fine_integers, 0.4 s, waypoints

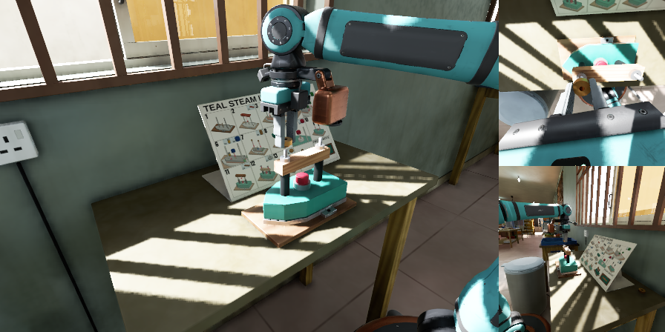R 398 265 220, 0 0 -100, 32 -95 0, 29. Camera -101 584 448, 82 -37 -44, -43 -90 -5
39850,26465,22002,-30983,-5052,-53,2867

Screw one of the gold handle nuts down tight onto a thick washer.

39848,26463,21568,-30983,-5052,-62,0
